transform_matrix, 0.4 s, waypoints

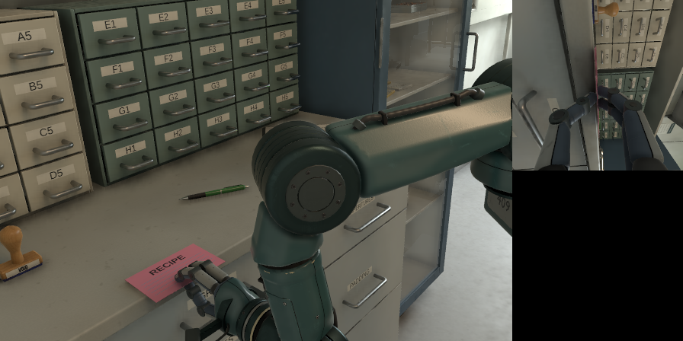R 577 -78 2, 71 -70 4, -2 3 100, 0, tips 0 -7 121, 10 5 123, -10 5 122. Camera 474 516 412, 0 -92 -38, -100 3 -6
matrix: 0.705 -0.020 0.709 0.577 0.709 0.033 -0.705 -0.078 -0.009 0.999 0.037 0.002; gripper: 0.000; thumb: 0.000 -0.007 0.121; index: 0.010 0.005 0.123; middle: -0.010 0.005 0.122

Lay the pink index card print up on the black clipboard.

matrix: 0.705 -0.019 0.709 0.576 0.709 0.032 -0.705 -0.077 -0.009 0.999 0.036 0.020; thumb: 0.000 0.002 0.117; index: 0.010 -0.003 0.119; middle: -0.010 -0.002 0.119
